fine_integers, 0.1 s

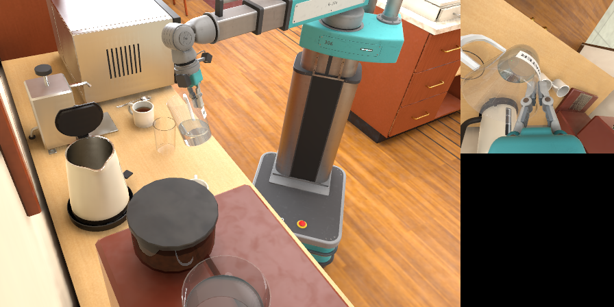R 610 -353 240, 7 32 -95, 21 92 32, 3. Camera 1533 -55 908, -74 -15 -66, -26 96 6
61030,-35276,24013,3427,30487,5057,251

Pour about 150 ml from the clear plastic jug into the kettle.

66420,-35534,24691,4299,29918,6408,0
